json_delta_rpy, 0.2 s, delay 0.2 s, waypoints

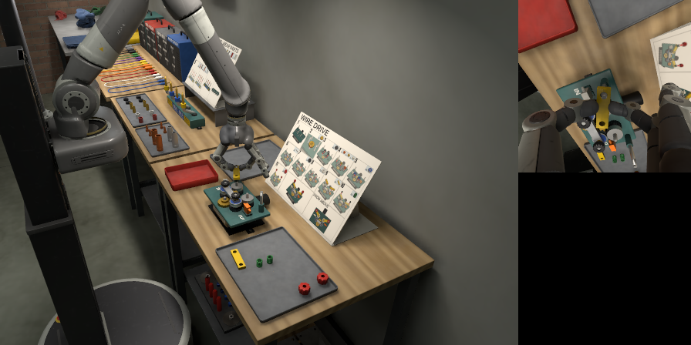R 500 -118 131, -1 0 -100, 91 -41 -1, 14, tips 0 -21 159, 30 102 174, 0 16 160, -30 99 175. Base. Camera -6 -1231 863, 40 75 -52, 89 -47 1

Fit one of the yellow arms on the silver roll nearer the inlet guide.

{"arm": {"position": {"x": 0.6, "y": -0.2, "z": -23.1}, "grip": 0.00, "thumb": {"thumb_x": 0.0, "thumb_y": 11.2, "thumb_z": -6.3}, "index": {"index_x": 0.0, "index_y": 6.7, "index_z": -5.0}, "middle": {"middle_x": 0.0, "middle_y": -16.5, "middle_z": -9.0}, "ring": {"ring_x": 0.0, "ring_y": -0.4, "ring_z": 0.2}}, "base": {"forward": 0.0, "left": -0.1, "turn_left": 0.0}}
